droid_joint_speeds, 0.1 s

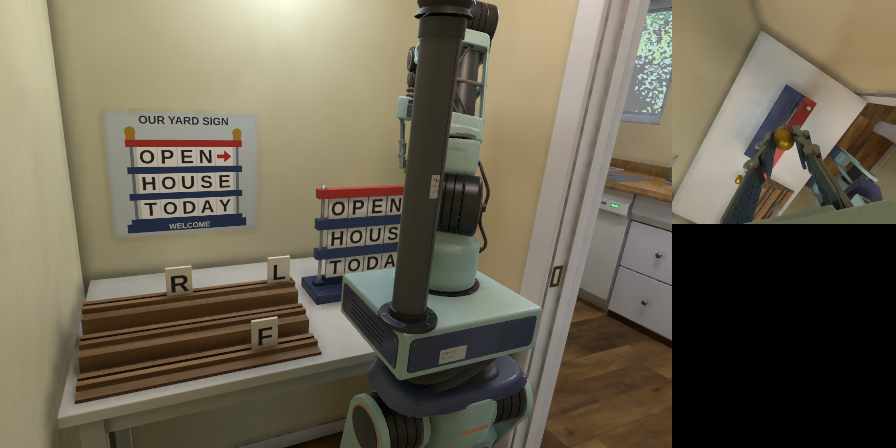R joints 40 25 21 79 -9 77 -156, 506 -222 380, 0 0 -100, -67 -74 0, 30. Torso joints 434. Base. Camera -571 482 572, 87 -39 -30, -39 -92 6

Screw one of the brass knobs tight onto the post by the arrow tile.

[0.27, -0.04, -0.06, 0.12, 0.03, -0.09, -0.32, 1.00, 0.000, 0.000, 0.000, 0.00]
